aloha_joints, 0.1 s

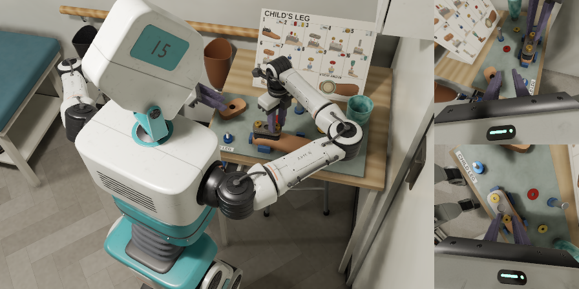R joints 90 35 -89 96 -90 91 -7, 476 -146 122, 0 0 -100, 94 -35 0, 32. L joints 67 53 -74 128 -122 55 27, 461 58 146, 45 -54 -71, -77 -64 0, 32. Torso joints 373. Base. Camera -400 -527 1285, 49 35 -80, 51 -86 -7
[1.167, 0.924, -1.298, 2.237, -2.125, 0.960, 0.477, 0.25, 1.569, 0.602, -1.560, 1.683, -1.575, 1.583, -0.129, 0.25, 0.373, 0.000, 0.000, 0.000]

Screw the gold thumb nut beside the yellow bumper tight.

[1.167, 0.924, -1.298, 2.237, -2.125, 0.960, 0.477, 0.25, 1.564, 0.599, -1.553, 1.674, -1.573, 1.590, -0.606, 0.25, 0.373, 0.000, 0.000, 0.000]
